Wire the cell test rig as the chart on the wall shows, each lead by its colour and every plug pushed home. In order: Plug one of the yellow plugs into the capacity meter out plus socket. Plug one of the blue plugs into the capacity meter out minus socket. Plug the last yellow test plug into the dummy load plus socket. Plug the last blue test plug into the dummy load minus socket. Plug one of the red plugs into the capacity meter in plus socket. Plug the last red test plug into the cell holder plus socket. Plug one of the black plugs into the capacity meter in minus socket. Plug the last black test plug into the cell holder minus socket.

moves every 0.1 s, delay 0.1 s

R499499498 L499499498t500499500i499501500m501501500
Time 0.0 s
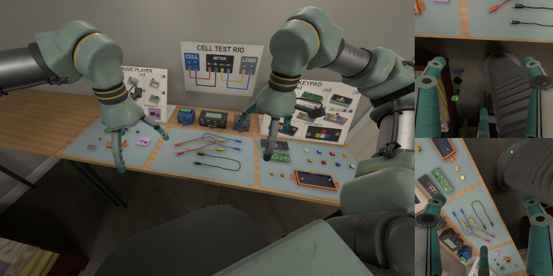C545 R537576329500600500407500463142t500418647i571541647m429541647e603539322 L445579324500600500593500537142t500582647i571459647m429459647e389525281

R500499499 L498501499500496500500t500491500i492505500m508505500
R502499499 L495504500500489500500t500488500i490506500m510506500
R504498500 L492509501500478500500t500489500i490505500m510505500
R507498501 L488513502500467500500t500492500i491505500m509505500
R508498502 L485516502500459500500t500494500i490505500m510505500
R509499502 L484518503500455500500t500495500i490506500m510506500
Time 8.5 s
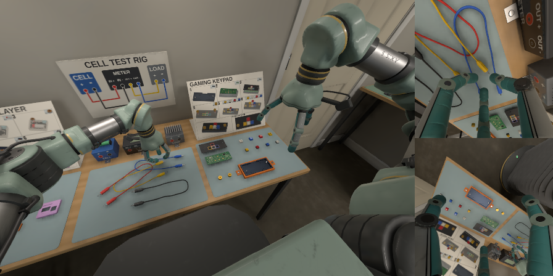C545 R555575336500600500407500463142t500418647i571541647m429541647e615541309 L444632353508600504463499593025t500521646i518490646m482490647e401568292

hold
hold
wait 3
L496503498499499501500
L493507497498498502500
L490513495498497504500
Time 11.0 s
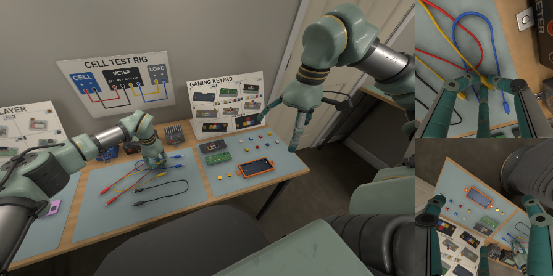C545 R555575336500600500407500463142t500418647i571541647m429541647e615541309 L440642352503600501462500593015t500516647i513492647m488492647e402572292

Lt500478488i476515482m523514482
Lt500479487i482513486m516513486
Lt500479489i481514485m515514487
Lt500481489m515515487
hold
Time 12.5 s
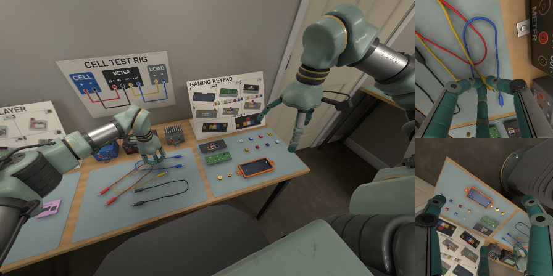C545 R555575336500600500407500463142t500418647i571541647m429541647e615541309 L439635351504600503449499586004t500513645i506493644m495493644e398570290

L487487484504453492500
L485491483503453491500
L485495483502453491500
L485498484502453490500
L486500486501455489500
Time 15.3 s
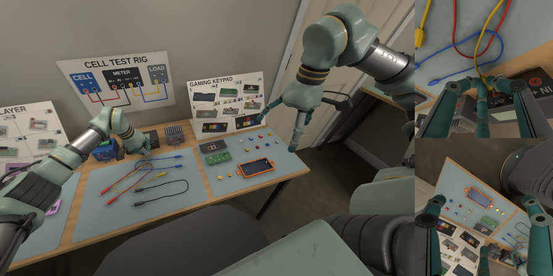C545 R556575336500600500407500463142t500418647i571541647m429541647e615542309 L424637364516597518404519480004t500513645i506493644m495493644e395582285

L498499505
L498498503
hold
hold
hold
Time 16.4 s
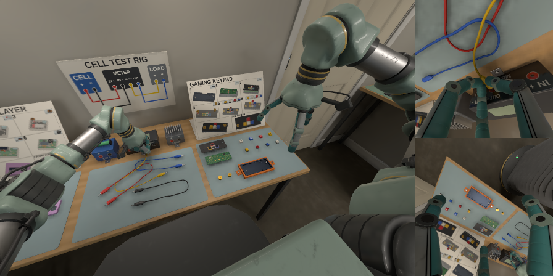C545 R556575336500600500407500463142t500418647i571541647m429541647e615542309 L423636367515596523404519480003t500512644i506492644m496493644e397581286

L498497504508498503500t500479488i477517480m521518480
L498497505508498503500t500483490i481515484m518515484
L498499505508498503500t500487493i483513487m514511488
L497500506507499502500t500490495i486510490m510508492
L497501506506499502500t500489494i485511489m510506493e498501498
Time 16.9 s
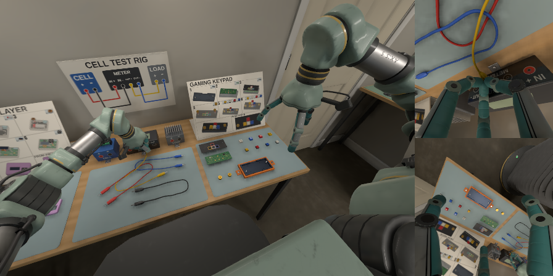C545 R555575336500600500407500463142t500418647i571541647m429541647e615542310 L423635370511594532404518479000t500510644i507494644m498499641e395583284

Li484511488m510506492
L497501505503500501500t500487493i483512487m511506491
L497501504t500489494i484512488m509506492
Lt500493496i488509492m504503496
Lt500497499i493506496m499500500
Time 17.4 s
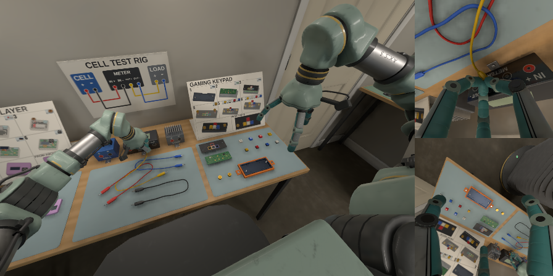C545 R555575337500600500407500463142t500418647i571541647m429541647e615542310 L423635371509593536404518480000t500510644i508493644m500499641e393584283

Lt500500501i498503499m494498503
L498500501
L499500497t500498499i494505497m496499502
L500500496t500496498i492506496m497500501
L500500496t500495498i491507495m498501500
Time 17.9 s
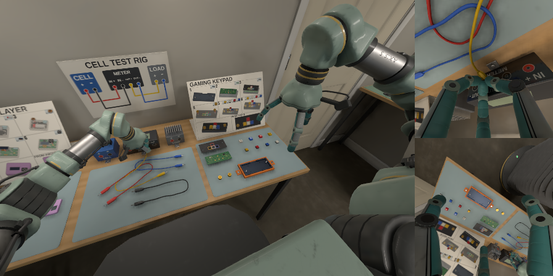C545 R555575337500600500407500463142t500418647i571541647m429541647e615542310 L423635370509592537404518480001t500511645i510492646m500498641e393584282

Li490507495m500501500
Lt500494497i490508494m501502499
Lt500493497i489508493m503503498
Lt500492496i488509492m504503497
Lm505503497
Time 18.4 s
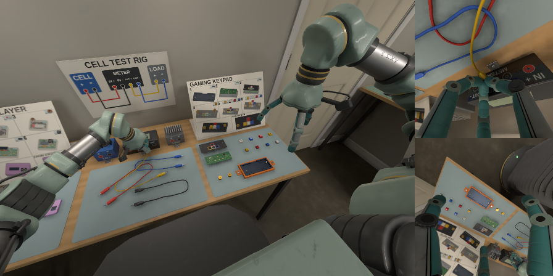C545 R556575336500600500407500463142t500418647i571541647m429541647e615542309 L423635369509592537404518480000t500510645i508493645m499499641e392584281

Lt500496498i493507495m500501500
Lt500503500i501502499m492496503
Lt500508502i507498501m486492505
Lt500508502i508498501m484491505
Lt500506502m483491506
Li505499501m482492506
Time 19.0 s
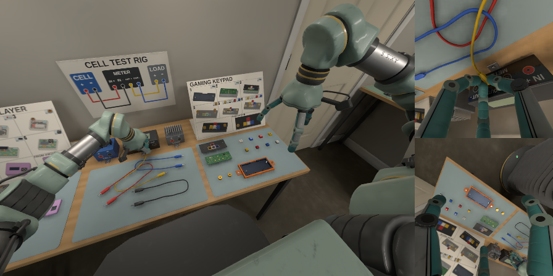C545 R556575336500600500407500463142t500418647i571541647m429541647e615542309 L423635369509593537404518480009t500516646i513491646m495495642e392584281

Lt500501500i502499500m481493506
L500500501499500500500m480493506
L502502496494500498500m479493506
L504504491489501497500m479493505
L505506492489501497500m479494505
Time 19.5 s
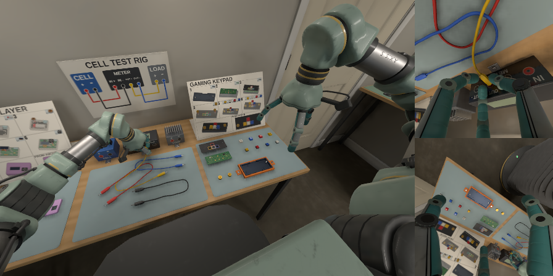C545 R556575337500600500407500463142t500418647i571541647m429541647e615542310 L423635369510593536404518480018t500519647i517490646m489491645e392584282

L504508495m482495504
hold
Lm488499502
Lm490500502
Lm491501502
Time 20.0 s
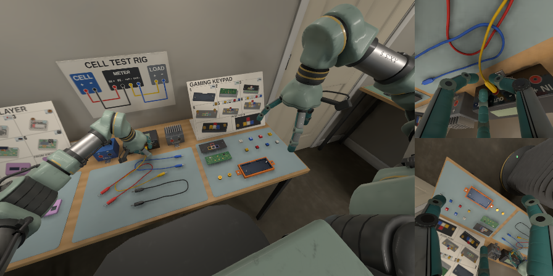C545 R555575336500600500407500463142t500418647i571541647m429541647e615542310 L425637366513595527404519479026t500519647i517490646m479487648e393583283

L499500501m493501501
Lm494502501
L498500502m495503501
L498500503m496504501
L497500503m497504500
Lm497504500
L497499502m496504500
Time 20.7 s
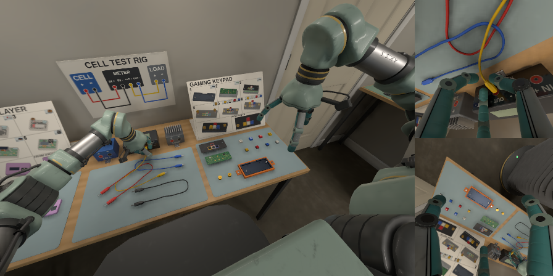C545 R555575336500600500407500463142t500418647i571541647m429541647e615542310 L425638366513595527404518480024t500519647i517490646m481489648e394583283

Lm496504500
hold
hold
Lt500495500i497502500m501504500
Li496502500m504504500
Lt500497500i496502500m504503500
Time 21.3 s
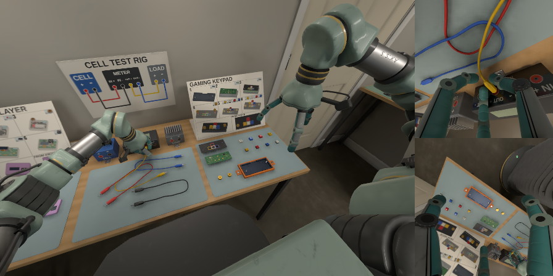C545 R555575336500600500407500463142t500418647i571541647m429541647e615542310 L424638366512595527404518480021t500518647i516491646m484491647e394583284

Lt500501500i496502500m500501500
Li496502500
Li496503500
Li496503500m498500500
Li496503500
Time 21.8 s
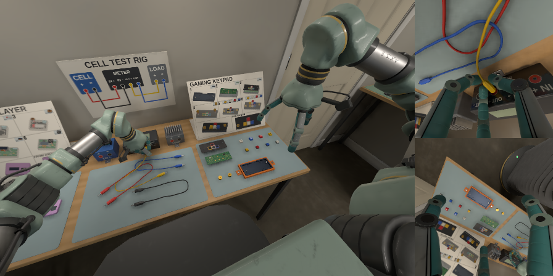C545 R556575336500600500407500463142t500418647i571541647m429541647e615541309 L424638366512596527404518479014t500518647i511494647m488492647e394583283

Li495502500
Lt500498499i499501499m500501500
Lt500489495i489506492m511507494
Lt500481490i479512484m521513486
Lt500480489i477514482m523514484
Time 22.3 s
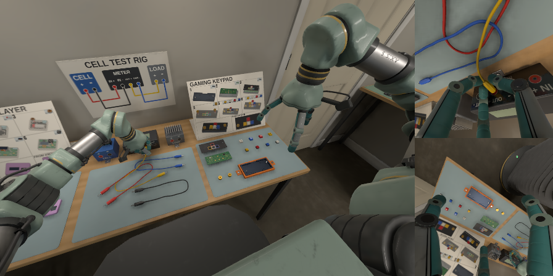C545 R556575336500600500407500463142t500418647i571541647m429541647e615542309 L424638366512596527404518479009t500516646i507496646m489492646e394583283

Lt500484491i482512486m515512489
Lt500482490i479513483m518513486
Lt500480489i477514481m520514484
Lt500479487i476515479m521515482
Lt500479488
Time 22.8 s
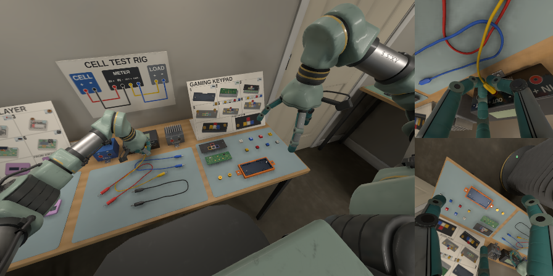C545 R556575336500600500407500463142t500418647i571541647m429541647e615541309 L424638366512596527404518479002t500514645i505497645m494494644e394583283

hold
L499496499t500476485i472516474m524517478
L499495501501499500500t500475484i471516473m525517477
L499495502501498500500
L499494504501497500500i471516473m525518477
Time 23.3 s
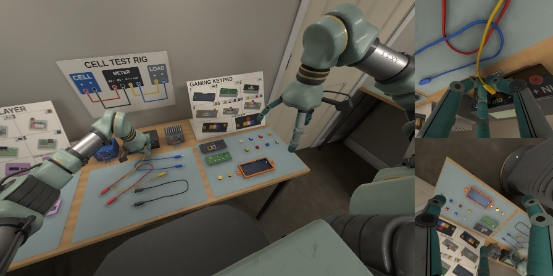C545 R556575336500600500407500463142t500418647i571541647m429541647e615541309 L424638366512596527404518479001t500513645i505498644m495494643e394583283

L498494505501497500500
L498494506
L497494507502499500500
L497493508
L497493508
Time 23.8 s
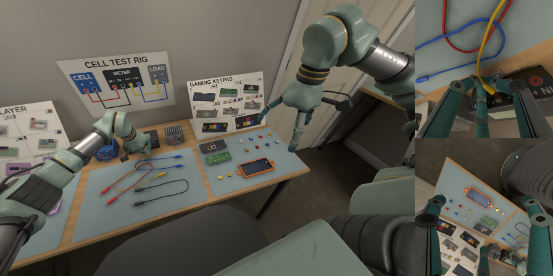C545 R556575336500600500407500463142t500418647i571541647m429541647e615542309 L424639367512596527405519475000t500512645i506501644m499494642e395583284

Li471511475m517518482
hold
Lt500506502i500493503m488503507
L498490504i497495503m490504507
Li498493502m491505506
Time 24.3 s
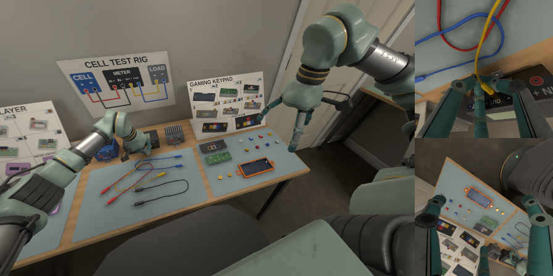C545 R556575336500600500407500463142t500418647i571541647m429541647e615542309 L424639369512595527405519475003t500511645i507504644m505493640e396583285

Li497494500m496506503
L498496502501500501500m499507501
L497497503502500501500t500492497i483504492m504510495
L497498503503500501500t500481490i470513480m517517483
L497498504503500501500t500472483i460518466m525522470
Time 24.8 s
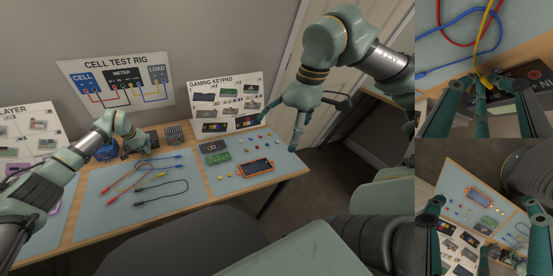C545 R555575336500600500407500463142t500418647i571541647m429541647e615542309 L424638370511595529405519476008t500518647i513498649m502494646e396583285

Lt500472482i460518465m525521471
L497497504t500473483m524521473
Lt500475484m522521475
Lm521521476
hold
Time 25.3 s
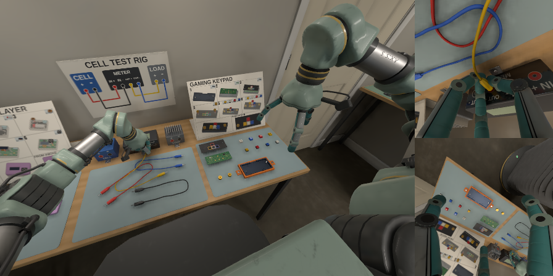C545 R555575336500600500407500463142t500418647i571541647m429541647e615542310 L423639370511594531405519476005t500514645i511502647m506495642e396584284

Li460514466m520521477
L498494503501501501500
L498495504502500501500
L498495505503498501500i461514467m519521478
L497495506504497501500
L497495507504497501500m521521475
Lt500476485
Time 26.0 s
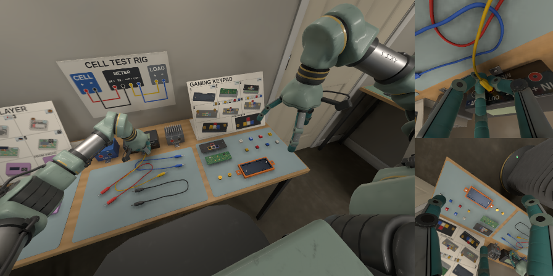C545 R555575336500600500407500463142t500418647i571541647m429541647e615542310 L423639371510594533405519474006t500513645i511504647m507495642e395585284

L497494506502499501500
Lm519520476
Li462510469
hold
L498492505
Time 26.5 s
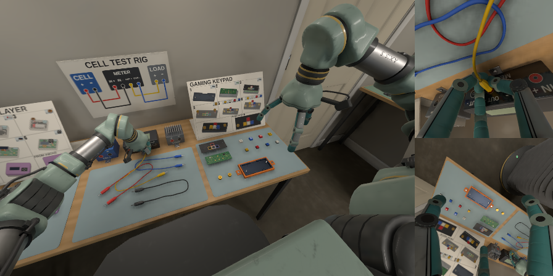C545 R555575336500600500407500463142t500418647i571541647m429541647e615542310 L423639371508593536406519472007t500512644i510506646m509495641e395586283

L498492505502502501500
L497493506504504502500
L497493506506505503500
L496493506507506503500
L496493506506505502500
L496492506504504502500
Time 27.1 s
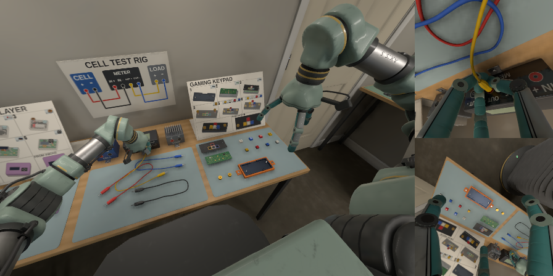C545 R556575336500600500407500463142t500418647i571541647m429541647e615542310 L423640371508591540405519476006t500511644i510507646m510495641e394587282

L497492505
L497492505502502501500
hold
hold
hold
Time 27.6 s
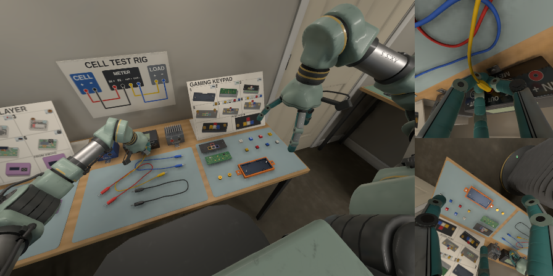C545 R555575336500600500407500463142t500418647i571541647m429541647e615542310 L423640372508590543404518479006t500511644i510507645m510495641e393588280

hold
L497492506503499502500
L497493507505497502500e500496502
L497493508507496503500e499496501
L497493508508496503500e498496501
L497493508506497503500m516520478
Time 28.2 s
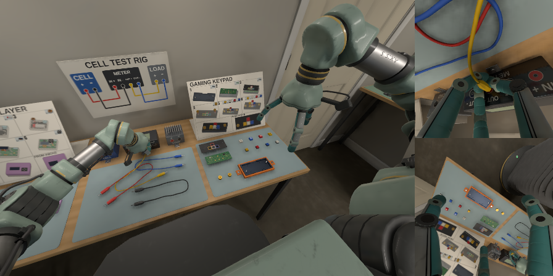C545 R555575336500600500407500463142t500418647i571541647m429541647e615542310 L423640372505588547404518477007t500511644i510508645m511495640e392589280

hold
hold
hold
hold
L499491502
L500491498e495494499
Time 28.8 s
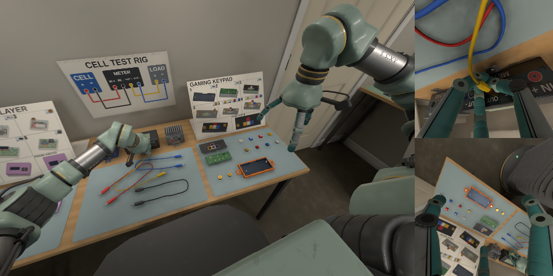C545 R555575337500600500407500463142t500418647i571541647m429541647e615542310 L423640373502587549405517475007t500510643i510508645m511495640e392589280

L501491497e494493499
L501491497
hold
hold
hold
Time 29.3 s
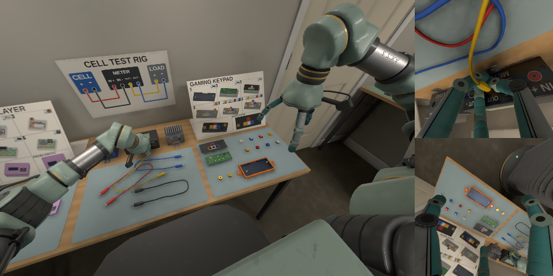C545 R556575336500600500407500463142t500418647i571541647m429541647e616541308 L423640371502586550405517475007t500510643i509508645m511495640e390587278

hold
L502492495497502499500t500481488i467510473m515515481
L503492491494503498500t500491495i480503487m502507494
L504491487491504497500t500503501i500492498m484495504
L504492484490504496500t500508502i509487501m476491506
L504493483489504496500t500507502i510486501
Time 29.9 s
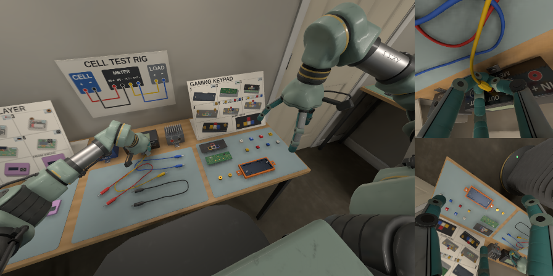C545 R556575336500600500407500463142t500418647i571541647m429541647e616541308 L424639370504588547404517476007t500513645i510507645m507494640e390586278

L503496486489504497500t500504501i508489501m483499504
L502499490490503497500i502490501m492502502
L500497495492503498500t500500501i498495501
L499494497493503498500t500499500i497499500
L499492498493503498500
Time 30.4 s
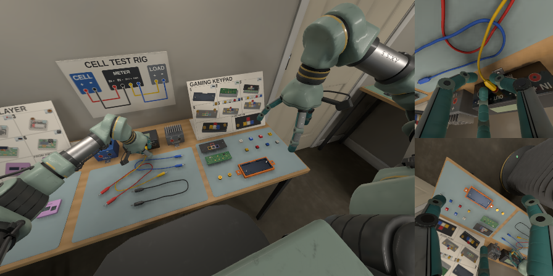C545 R556575336500600500407500463142t500418647i571541647m429541647e615541309 L425637366510593534404518479025t500520647i519489647m484490647e390582281

L500492498
Li499501500
hold
hold
hold
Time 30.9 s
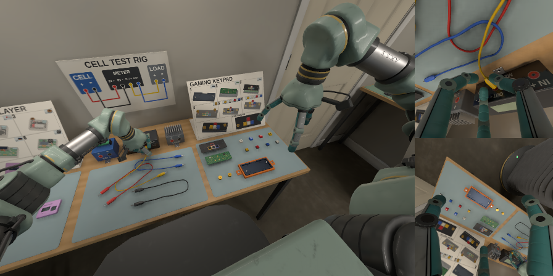C545 R556575336500600500407500463142t500418647i571541647m429541647e615541309 L425635366513595528404519480022t500519647i516490647m483490647e391579283

hold
hold
L499501500499500500500
L498504501499499500500
L498504501
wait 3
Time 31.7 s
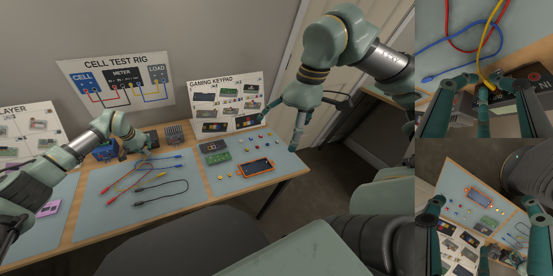C545 R556575336500600500407500463142t500418647i571541647m429541647e615541309 L424636366513595527404519479021t500519647i516490647m485490647e392579284

Lm498501500
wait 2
Lt500494500i496503500m503503500
hold
Lt500499500i496503500
L500499499i495503500m499500500
Li495503500m499500500
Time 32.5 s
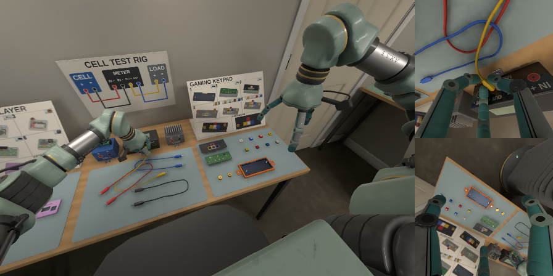C545 R556575336500600500407500463142t500418647i571541647m429541647e615541309 L424637366512595527404519479015t500516647i513493647m487492647e392579284

Li495503499
Li497502499
Lt500492497i491505495m508505496
Lt500488494i487507491m513507493
Lt500488495
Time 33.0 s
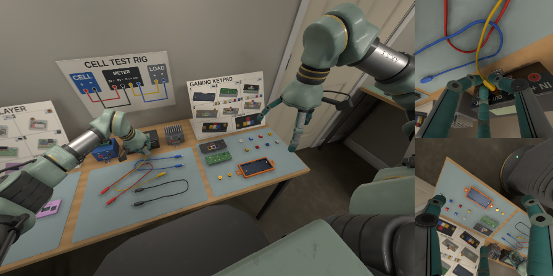C545 R556575336500600500407500463142t500418647i571541647m429541647e615541309 L424637366512595527404519479012t500517647i509495647m488493646e392579284

Lt500487494i487509491m511507493
Lt500485493i486511490m512509492
Lt500485492i485511489m513510491
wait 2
Lt500479488i478515482m519513485
L500498500t500477487i477516480m521514483
L499498501i476516480
L498498503t500477486m521514483
L498498503t500474484i474518476m524516479
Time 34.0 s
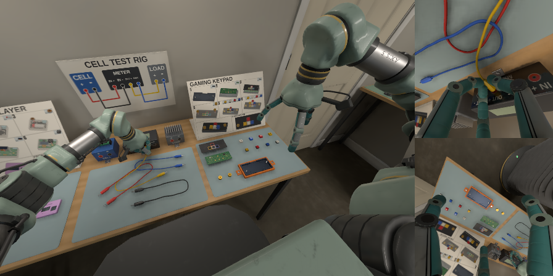C545 R556575336500600500407500463142t500418647i571541647m429541647e615541309 L424637366513595527404519479004t500515646i505495644m494494643e393579284

L498498503t500471481i471520471m527518475
Lt500469479i468521467m529519471
hold
hold
L498497503
L498497504501501500500
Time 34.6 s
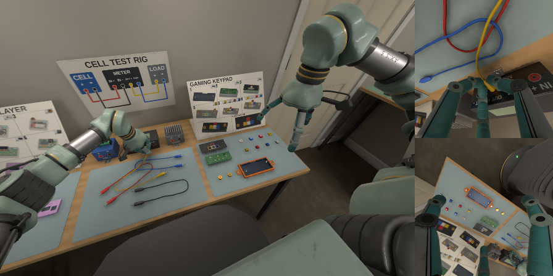C545 R556575336500600500407500463142t500418647i571541647m429541647e615541310 L424637367513596527404519479003t500515646i505495644m495494643e393579285

L497497506
L497497506
L496497507501501500500
L496497507501502500500
hold
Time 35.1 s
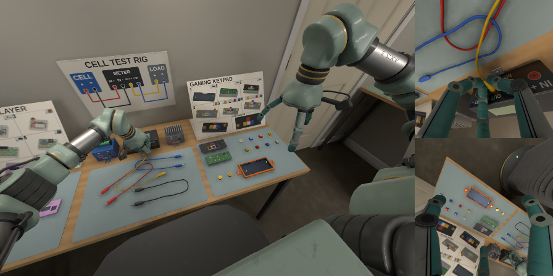C545 R556575336500600500407500463142t500418647i571541647m429541647e615541310 L424637368513596526404519479003t500515646i505495644m495494643e394579286

L496497507
hold
hold
hold
L498497501
L500497496
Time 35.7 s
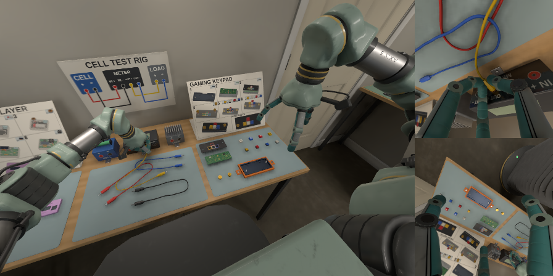C545 R555575337500600500407500463142t500418647i571541647m429541647e615542310 L424637369514596526404519481003t500515646i505495644m496494643e395579287

hold
L500497496
hold
hold
hold
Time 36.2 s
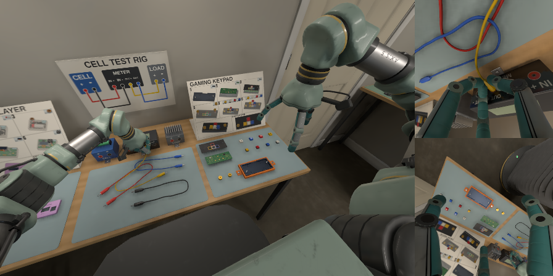C545 R556575336500600500407500463142t500418647i571541647m429541647e615541309 L424637367514595527404519481003t500515646i504495644m495495643e393579284

Lt500471482i471519472m526517476
L500497498t500474483i474517475m523516479
Lt500485492i488509489m511509491
Lt500499499i506499500m495499501
L501496497t500505500i513495502m489496503
L501494494i514495503m488496504
L502491491t500504501i512495503m488496504
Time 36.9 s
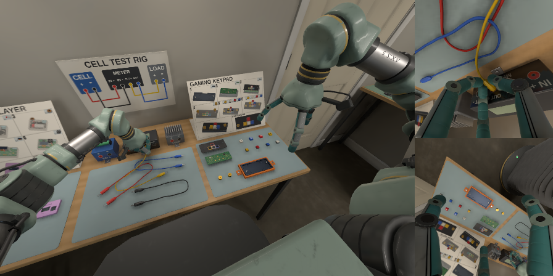C545 R556575336500600500407500463142t500418647i571541647m429541647e616541309 L424637367514595527404519481010t500517646i509494644m491493644e393579284

L501491490t500501501i504498501m490497503
L501493493m493498501
Lt500499500i498501500m500500499
Lm503501499
L500498498m504501499
